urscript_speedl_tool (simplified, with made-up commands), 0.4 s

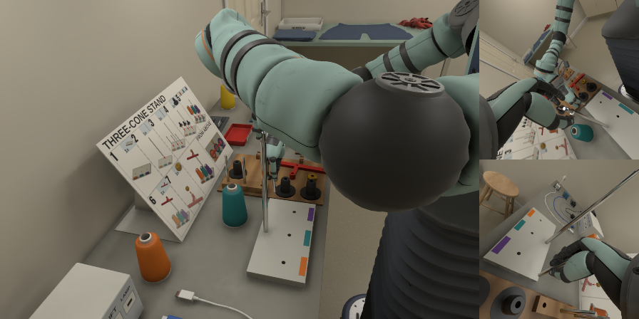R 55 483 645, 0 100 1, -52 0 -85, 1, tips 13 33 104, 20 46 105, 5 47 105. L 25 286 534, 0 100 0, -36 0 -93, 32, tips 13 -17 105, 20 -62 106, 5 -62 105. Base. Camera 587, -4 55 83, 100 7 0

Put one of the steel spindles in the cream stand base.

right: speedl(in_tool([0.168, 0.151, -0.013, 0.00, 0.00, 0.00]), a=5)
right: rq_move(255)
right: set_thumb([0.000, 0.000, 0.000])
right: set_index([0.000, 0.000, 0.000])
right: set_middle([0.000, 0.000, 0.000])
left: speedl(in_tool([0.062, 0.111, -0.054, 0.00, 0.00, -0.63]), a=5)
left: rq_move(154)
left: set_thumb([0.000, 0.000, 0.000])
left: set_index([0.000, 0.000, 0.000])
left: set_middle([0.000, 0.000, 0.000])
set_base([0.000, 0.000, 0.000])
